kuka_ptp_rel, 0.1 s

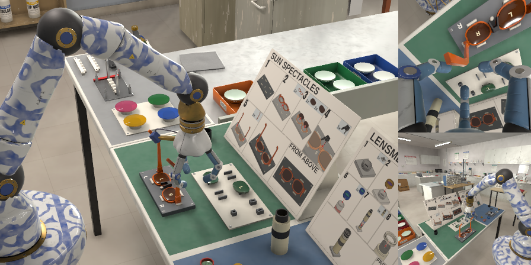R joints -17 27 -16 104 8 51 -34, 507 30 94, -2 -2 -100, 85 53 -3, 53, tips 0 -34 137, 31 17 138, -29 17 137. Torso joints 542. Base. Camera 96 -1145 1033, 29 79 -54, 94 -35 -1

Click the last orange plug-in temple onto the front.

PTP_REL {A1 -0.16, A2 -2.39, A3 -0.52, A4 1.62, A5 -0.76, A6 -2.62, A7 0.01}
GRIP(58.7)
